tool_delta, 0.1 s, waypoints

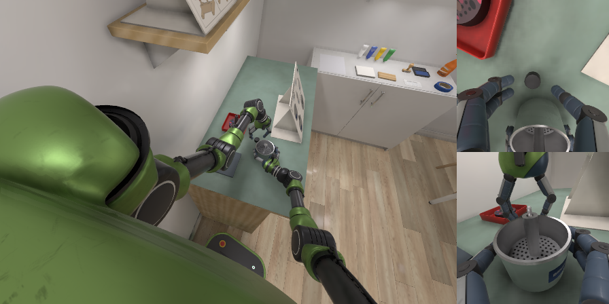R 206 802 528, -14 20 97, 99 0 14, 96, tips 0 -57 145, 12 56 146, -12 57 146. L 179 802 629, -6 100 -1, 100 6 5, 59, tips 0 39 145, 12 -38 146, -12 -38 146. Base. Camera 850, 0 84 54, 100 0 0

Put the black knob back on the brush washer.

R494500499501499500486t500528500i500481500m500480500 L501501501500500500501t500499500i500500500m500500500 B500500500
